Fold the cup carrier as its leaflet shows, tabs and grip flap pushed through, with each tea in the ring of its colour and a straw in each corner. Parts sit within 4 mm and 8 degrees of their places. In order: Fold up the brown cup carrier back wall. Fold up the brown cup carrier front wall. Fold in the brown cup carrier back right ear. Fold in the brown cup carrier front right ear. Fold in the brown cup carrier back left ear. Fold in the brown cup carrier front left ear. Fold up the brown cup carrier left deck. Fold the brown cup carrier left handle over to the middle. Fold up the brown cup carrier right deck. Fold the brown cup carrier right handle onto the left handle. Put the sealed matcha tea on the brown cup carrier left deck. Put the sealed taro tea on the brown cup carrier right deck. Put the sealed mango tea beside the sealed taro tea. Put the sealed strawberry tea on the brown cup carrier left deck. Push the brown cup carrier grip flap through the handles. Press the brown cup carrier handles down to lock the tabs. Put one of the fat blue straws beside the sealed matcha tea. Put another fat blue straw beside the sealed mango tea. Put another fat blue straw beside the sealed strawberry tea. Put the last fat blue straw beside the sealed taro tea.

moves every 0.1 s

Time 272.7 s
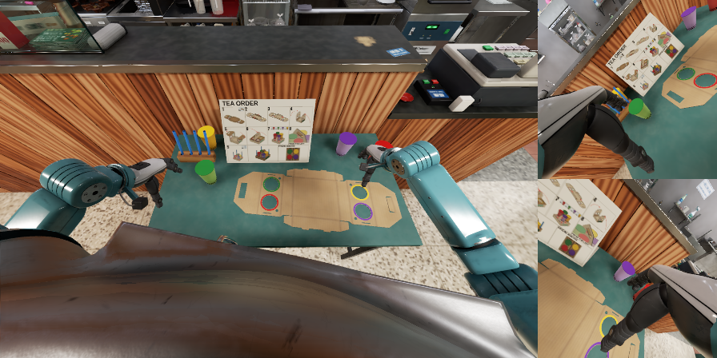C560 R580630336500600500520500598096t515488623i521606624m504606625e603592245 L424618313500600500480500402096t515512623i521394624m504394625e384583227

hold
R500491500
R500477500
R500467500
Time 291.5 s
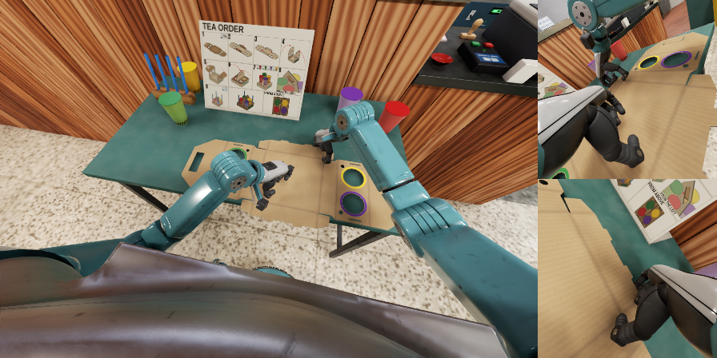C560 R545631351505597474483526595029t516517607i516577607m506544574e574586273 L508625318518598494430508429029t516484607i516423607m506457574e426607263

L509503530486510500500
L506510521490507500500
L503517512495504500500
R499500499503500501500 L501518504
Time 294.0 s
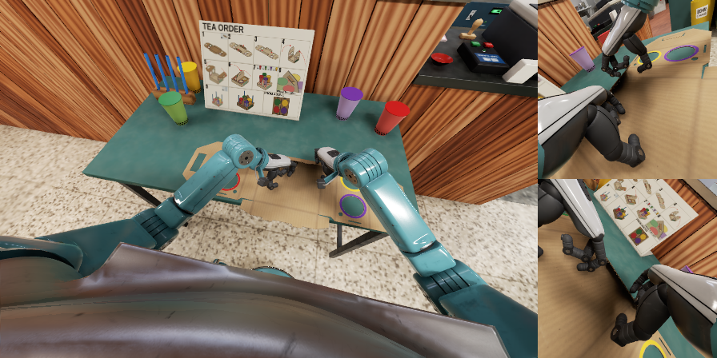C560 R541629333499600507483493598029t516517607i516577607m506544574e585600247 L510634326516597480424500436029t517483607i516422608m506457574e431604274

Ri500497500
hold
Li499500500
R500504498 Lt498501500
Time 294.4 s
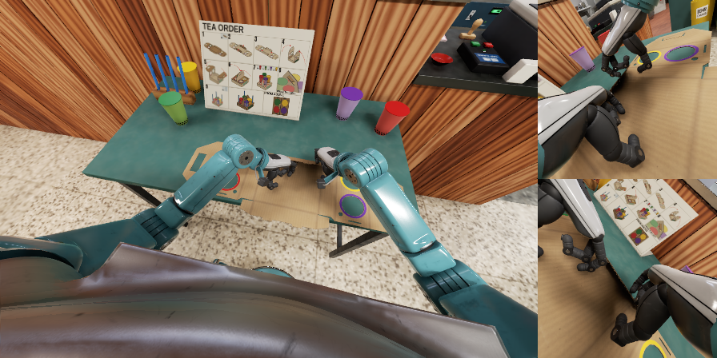C560 R541628333498600507483493598029t516517607i516578607m506544574e585600247 L510634326516597480424500435029t516483607i516422608m506457574e431604274

R499505497499501499500i500496500
Li500501500
R500504498499501500500
hold
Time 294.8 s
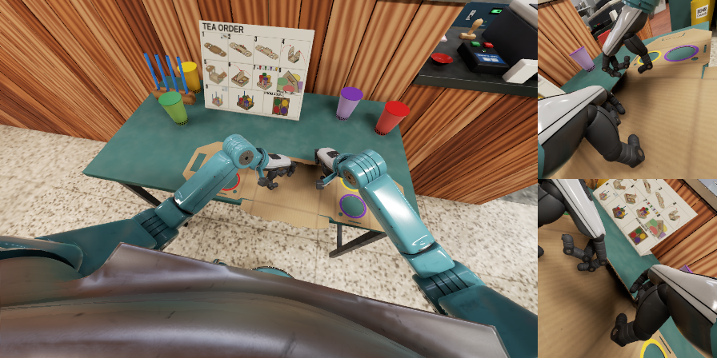C560 R541629333499600508485492599029t516517607i516578607m506544574e585601246 L510634326516597480424500435029t516483607i516423608m506457574e431604274

hold
hold
Ri501495500 Lt498501501
hold
hold
Lt497501500
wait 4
R500504500
R501500504497500499500i501495500
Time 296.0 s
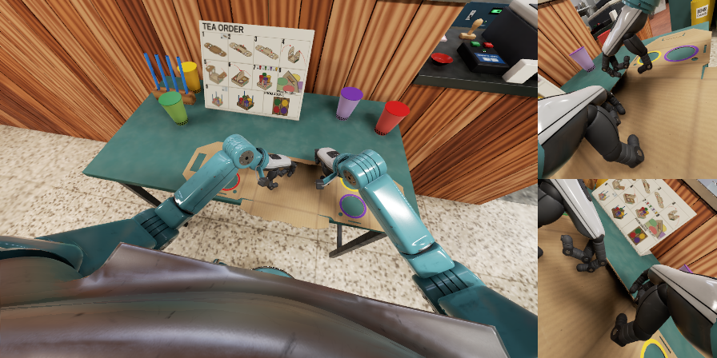C559 R541629333499600507485492599028t516517607i516577608m506544574e584601246 L510634326516597480424500435029t516483607i516423608m506457574e431604275

R503495509495500499500i501495500
R503490512495500499500
R503486512496500499500
R502483509497499500500i500500499
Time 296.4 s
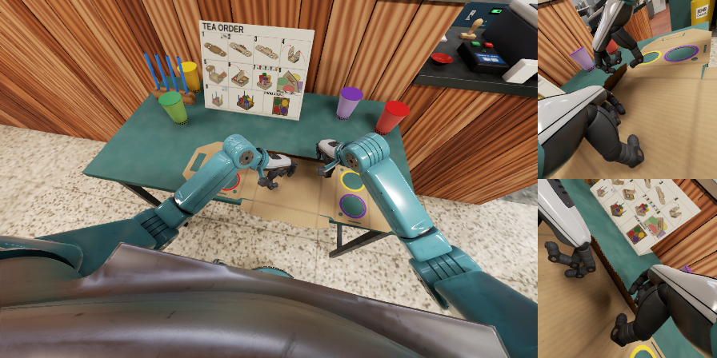C560 R542624337500600501485499599027t516517607i517573608m506544574e583598253 L510634326516597480424500435029t516483607i516423608m506457574e431604274

R500482506498499500500 Lt499501501
R494487500498497502500i499502500
R488493495498495505500i499503500 L498503500
R485497493498494506500i499503500 L497492497501499499500
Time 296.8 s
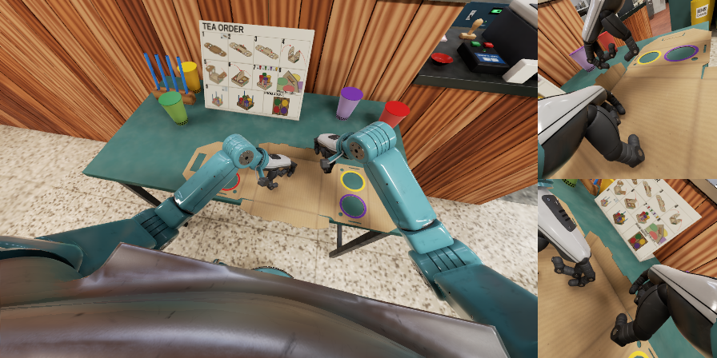C560 R539619336495600498479501598028t516517607i516576607m506544574e583596256 L510633325516597480424500435029t516483607i516423608m506457574e431604274

R484500492498493506500i500502500 L494481493503498499500t498502500
R484501491498493506500 L489482482509495498500t500500499
R484502491498493507500 L483491471514492498500t501499499
R484502491498493507500 L480497465515490497500
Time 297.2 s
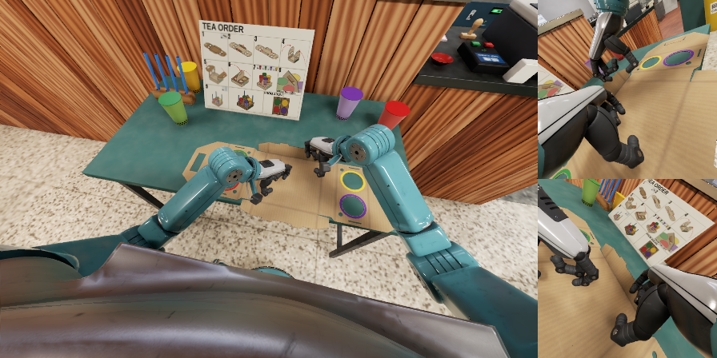C560 R531619332486599494469501595028t516517607i516577607m506544574e582597255 L505628317520598496430512430029t515484607i516423608m506457574e424606265

R484501491498493506500 L480499464515490497500
R484501491498493506500 L480499465516490497500
R484503491498493506500 L480499465516490497500
R488511493499495505500 L481499466515490497500
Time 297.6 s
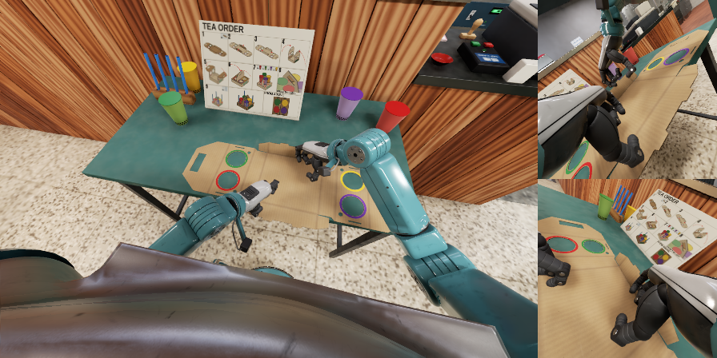C560 R525620329479597490460501591028t516517607i516577607m506544574e581598254 L496627303523595522442532425029t516483607i516423608m506457574e414607238

R492519495499497503500 L483500469514492498500
R497524498499498502500 L489500481509495499500
R499524500
R500521500
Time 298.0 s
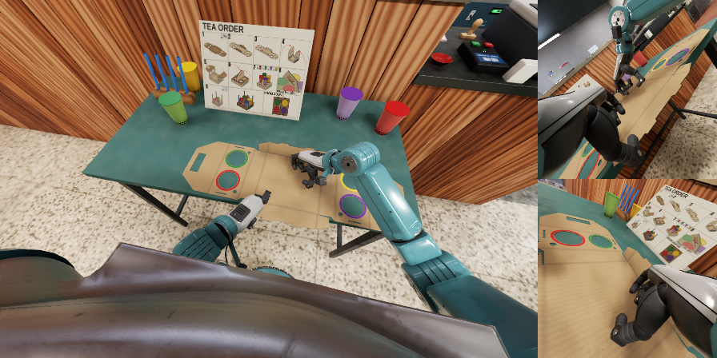C560 R523630328477597488457501590028t516517607i516577607m506544574e580600251 L492626297523591533447541425029t516483607i516423608m506457574e411602219

R500516500
R500513500
R500511500
R500507500
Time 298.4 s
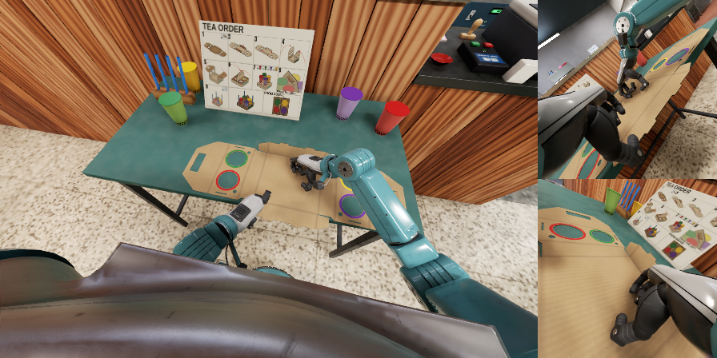C559 R523634328476597489457500590028t516517606i516577607m506544574e579601250 L492626297523591533447541425029t516483607i516423608m506457574e411602219

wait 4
L500500501
Rt499499500
Rt499498501
hold
hold
L500510501
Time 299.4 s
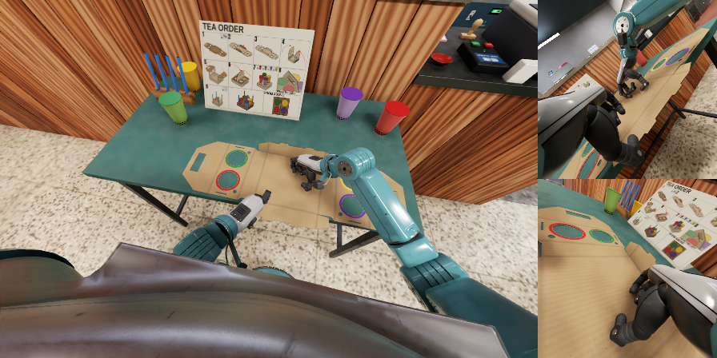C559 R523634328477597489457500590029t516516607i516577607m506544574e579601250 L492627297523591533447541425029t516483607i516423608m506457574e411602219

R500506499 L499519501
L499522503
L501519505
L503511511
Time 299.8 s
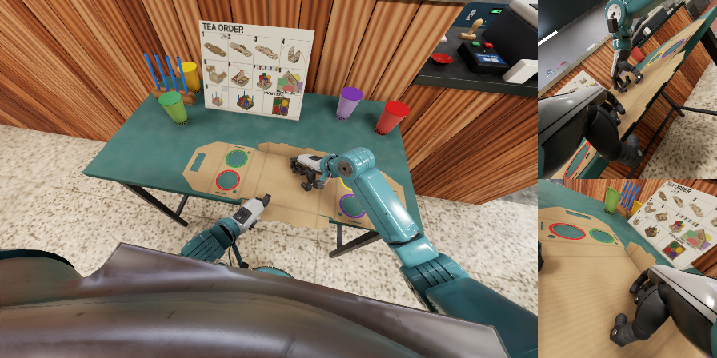C559 R523634328477597489457500590029t516516607i516577607m506544574e579601250 L492635299523591533447540425029t516483607i516423608m506457574e411602219

L503503515
L503496514496500503500
L502492509491500506500
L503488507487500509500
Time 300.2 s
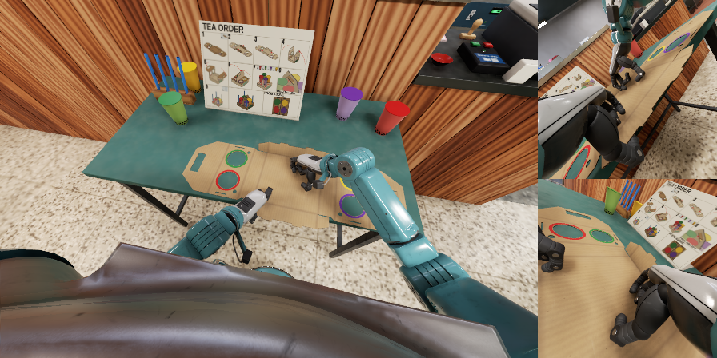C559 R523634328477597489457500590029t516516607i516577607m506544574e579601250 L493634303519594528446534423029t516483607i516423608m506457574e413605227

Rt498499500 L503486508486500510500
L504484512487500509500
L505484516488500508500
Rt499499500 L506487520489500507500
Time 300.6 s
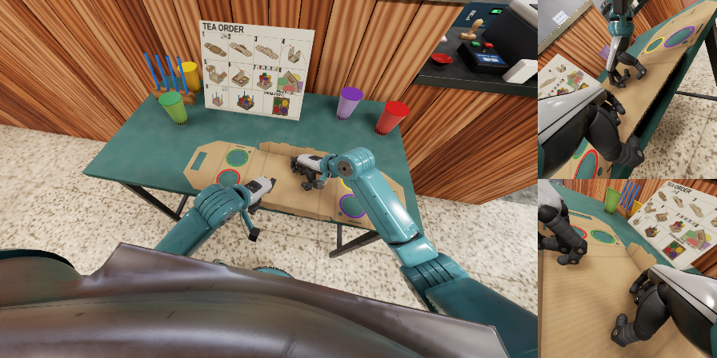C559 R523634328477597489457500590028t515517607i516577607m506544574e579601250 L494629307506599509443511419030t516484607i516423608m506457574e423610242

L506491522490500507500e524502543
Rt500499500 L506497523489500508500e520497548
L506503523486500510500e517492551
L506508522485500511500t500498499e514487552
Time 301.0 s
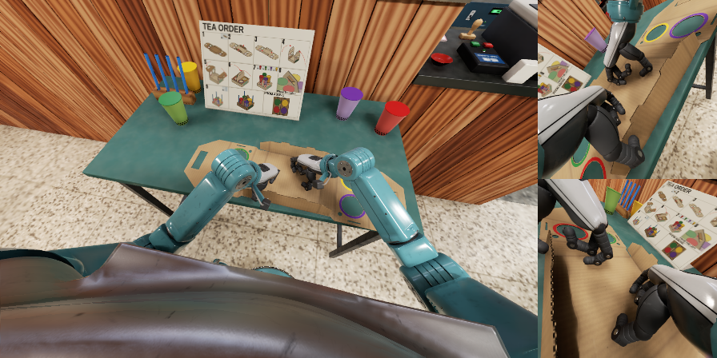C560 R523634328477597489457500591028t515518606i516577607m506544574e579601250 L496628316492599490443487419030t516484607i516423608m506457574e431609261

L505511519486500510500e510485547
Rt501497501 L502509513491500506500e505490529
Le502496511
Rt502497501
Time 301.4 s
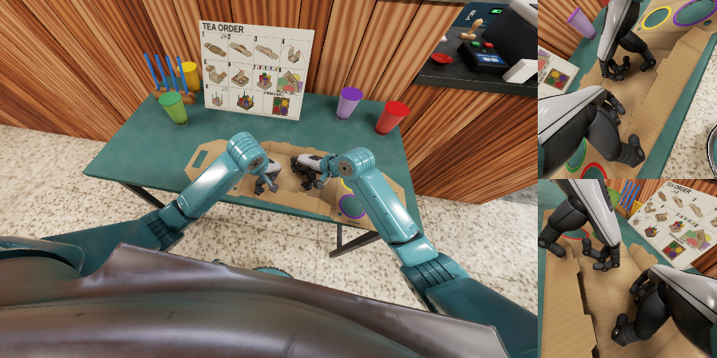C560 R523634328477597489457500590028t515518606i516577607m506544574e579601250 L496630319485597479444474421029t517484607i516423608m506457574e434605274

hold
hold
Rt502496501 L500503502497500502500e501497507
L501505503494501504500e503494513
L501507505494502505500e504492515
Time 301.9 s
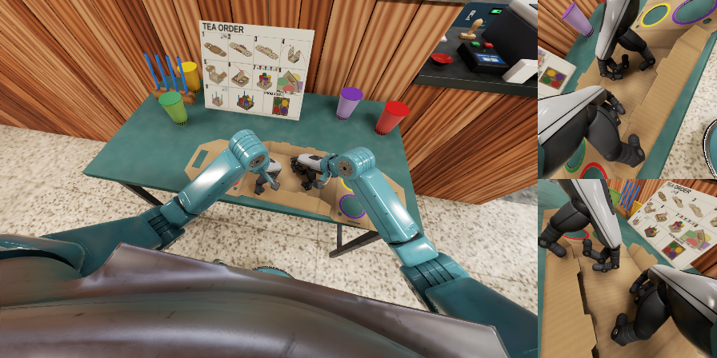C559 R523634328477597489457500590028t515518607i516577607m506544574e579601250 L497631319483596476444471422029t517483607i516423608m506457574e435603277

R499504498 L501507505494502504500t498498499e503493514
R499494497 Lt498498499
R500482498t502496500 L500505502498500501500i500499501
R501472501t500500499 Li500499501
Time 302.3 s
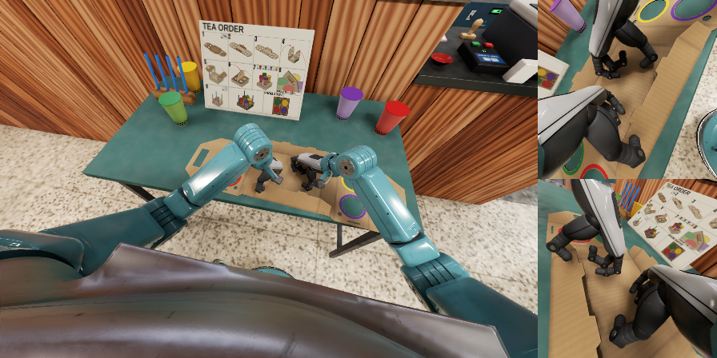C560 R523630327477597488457501590031t517514608i516577607m506544574e580601251 L497631320478593471444464426029t517484607i516424607m506457574e436601281

R504469502t499502499
R515470506 Lt498497498i500499501
R527473509 Lt497497498
R532478510 Li500498502
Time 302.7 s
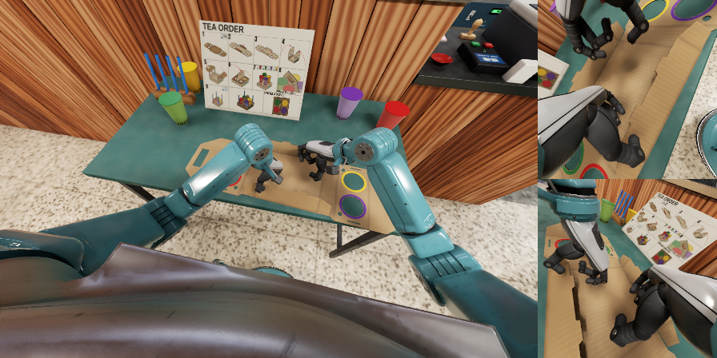C559 R529618330477597489458500591029t516516607i516577607m506544574e584597255 L497631320478593471444464426029t516483607i516423607m506457574e436601281

R529484509500500500500
R518491506
hold
hold
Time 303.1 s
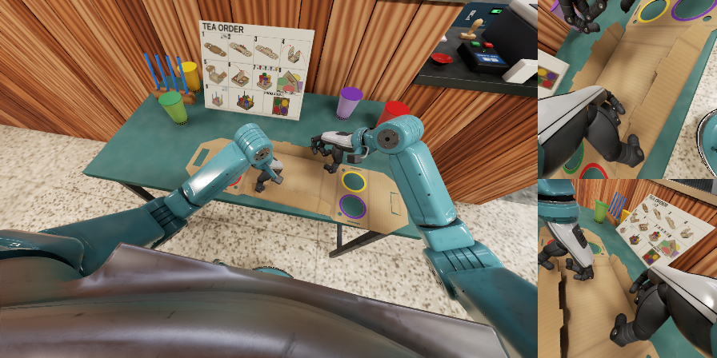C559 R537613332477597489458500591029t516516607i516577607m506544574e589594256 L497631320479593471444464425028t516483607i516423607m506457574e436601281

hold
hold
hold
R500502501
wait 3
Rt500500501i500501502m500500501
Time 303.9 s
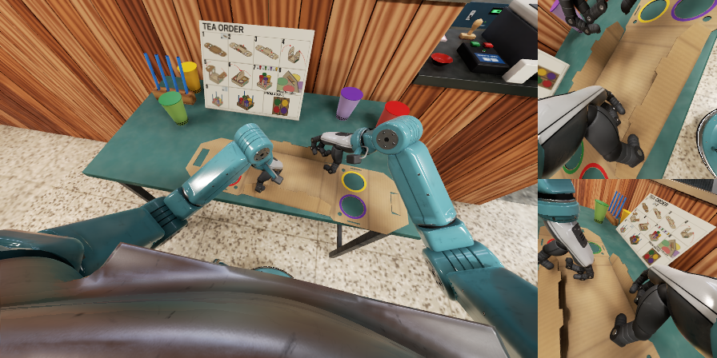C559 R537613332477597489458500591029t516516607i516577607m506544574e588594256 L497631320479593471444464425028t516483607i516423607m506457574e436601281

Rt501496508i500507510m500501512 Lt498499499
Rt502487515i501518517m499509532
Rt499478515i503522514m498538546
Rt498478508i505516506m499559537 Li499498502
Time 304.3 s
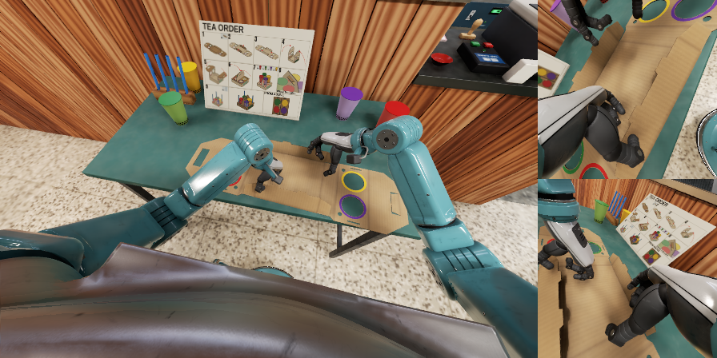C559 R537613332477597489458500591069t517499624i518600625m504565617e588594256 L497631320479593471444464425029t516483607i516423607m506457574e436601281

Rt499486502m500544519
Rt499494499i502504499m500525501
Rt499497499m500511499
hold
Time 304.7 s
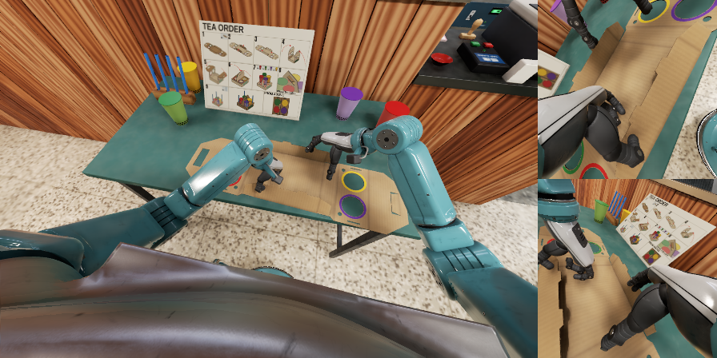C559 R537613332477597489458500591096t515489623i521605624m504604625e588594256 L497631320479593471444464425028t516483607i516423608m506457574e436601281

hold
R505490508500505498500t500508501i500491501m500492500 Li499497502
R511480515501510495500t500514501i500485501m500488500
R516482520501513494500t500516501i500486501m500488500
